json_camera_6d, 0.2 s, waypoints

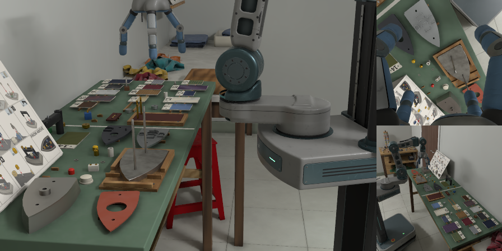R -97 -212 1342, 2 95 30, 8 30 -95, 142, tips 0 -82 159, 79 0 160, 0 79 160, -79 0 160. Base. Camera 493, -2 -95 -31
{"arm": {"position": [-0.097, -0.212, 1.342], "rotation": [0.996, -0.046, 0.073, 0.083, 0.301, -0.950], "gripper": 0.142, "thumb": [0.000, -0.082, 0.159], "index": [0.079, 0.000, 0.160], "middle": [0.000, 0.079, 0.160], "ring": [-0.079, 0.000, 0.160]}, "base": [0.000, 0.000, 0.000]}

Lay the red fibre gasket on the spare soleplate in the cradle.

{"arm": {"position": [-0.099, -0.170, 1.299], "rotation": [0.998, -0.004, -0.057, -0.053, 0.305, -0.951], "gripper": 0.148, "thumb": [0.000, -0.083, 0.157], "index": [0.083, 0.000, 0.157], "middle": [0.000, 0.083, 0.157], "ring": [-0.083, 0.000, 0.157]}, "base": [0.000, 0.000, 0.000]}
